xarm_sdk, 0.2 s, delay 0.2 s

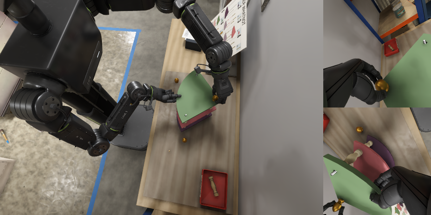R 460 -5 236, 97 25 3, 1 9 -100, 7, tips 13 31 103, 20 50 105, 4 52 105, -9 36 47, -18 35 43. L 620 0 266, 0 2 -100, -49 87 2, 20, tips 14 -21 104, 20 -54 105, 6 -53 105, -8 -34 49, -18 -33 44. Base. Camera 491 -308 941, -14 32 -94, 98 17 -8
right.set_servo_cartesian([460.3, -4.6, 235.7, -88.1, 4.6, -75.6])
right.set_gripper_position(76)
right.move_thumb(13.5, 31.2, 103.2)
right.move_index(20.1, 50.3, 104.6)
right.move_middle(4.5, 51.6, 104.8)
right.move_ring(-8.6, 36.1, 47.0)
right.move_little(-18.1, 35.1, 42.8)
left.set_servo_cartesian([620.5, -0.3, 266.2, 179.0, 0.4, -150.4])
left.set_gripper_position(208)
left.move_thumb(13.6, -21.5, 104.3)
left.move_index(19.9, -54.5, 105.3)
left.move_middle(5.6, -53.1, 105.1)
left.move_ring(-8.3, -34.0, 49.0)
left.move_little(-17.9, -33.5, 44.2)
base.move(0.0, 0.0, 0.0)

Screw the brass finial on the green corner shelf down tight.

right.set_servo_cartesian([460.8, -5.1, 235.6, -88.1, 4.7, -75.6])
right.set_gripper_position(0)
right.move_thumb(16.8, 47.1, 96.5)
right.move_index(18.7, 42.2, 101.6)
right.move_middle(4.4, 43.3, 100.8)
right.move_ring(-8.9, 35.6, 46.6)
right.move_little(-17.7, 35.0, 42.8)
left.set_servo_cartesian([620.0, 0.5, 267.1, 179.8, 0.1, -149.5])
left.set_gripper_position(62)
left.move_thumb(13.0, -21.6, 104.3)
left.move_index(19.9, -55.5, 105.3)
left.move_middle(5.5, -54.0, 105.1)
left.move_ring(-8.2, -33.7, 49.4)
left.move_little(-18.0, -33.6, 44.7)
